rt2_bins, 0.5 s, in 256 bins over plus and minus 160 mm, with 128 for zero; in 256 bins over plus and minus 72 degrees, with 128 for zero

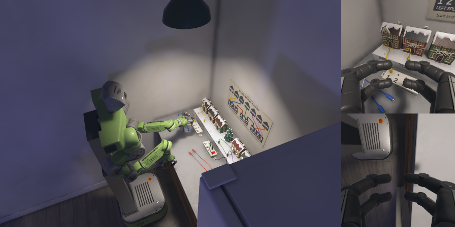R 291 -158 49, 0 0 -100, 100 0 0, 20, tips 19 -18 131, 18 18 131, -18 19 131, -18 -19 131. L 604 118 175, 84 37 -40, 40 -92 0, 20, tips 18 18 130, 18 -17 130, -18 -17 130, -18 17 130. Base. Camera 77 -1041 1532, 21 67 -71, 93 -36 -7

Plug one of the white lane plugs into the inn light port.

0 128 128 128 128 128 128 214 128 128 128 128 128 128 128 128 128 128 128 128 145 184 116 104 171 177 218 128 129 129 128 126 130 128 126 130 128 131 130 128 128 128
